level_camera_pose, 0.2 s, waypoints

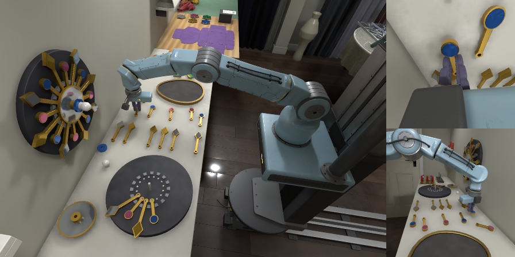R -230 675 744, -1 100 -1, 100 1 3, 9. Base. Camera 1514, 4 73 68, 100 -6 0
R443669436499600499600501503009 B500500500

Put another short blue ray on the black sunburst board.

R443663425500600499598500521000
